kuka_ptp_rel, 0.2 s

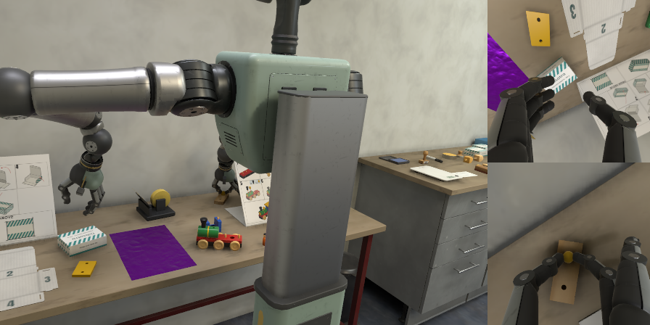R joints 74 7 -123 35 -45 -6 -112, 742 -224 38, 37 -20 -91, -47 -88 0, 12, tips 0 -16 145, 23 89 140, 0 13 146, -23 89 140. L joints 61 87 -81 129 -63 -37 11, 425 443 197, 38 20 -90, 34 88 34, 45, tips 0 32 144, 23 -31 146, 0 -30 146, -23 -30 146. Torso joints 867. Base. Camera -735 571 669, 82 -50 -28, -50 -86 7

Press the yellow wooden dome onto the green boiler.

R: GRIP(0.0)
R: SET_thumb({thumb_x 0.0, thumb_y -5.9, thumb_z 2.2})
R: SET_index({index_x 0.0, index_y 0.3, index_z -1.1})
R: SET_middle({middle_x 0.0, middle_y 8.9, middle_z 4.6})
R: SET_ring({ring_x 0.0, ring_y 1.0, ring_z -1.0})
L: GRIP(45.4)
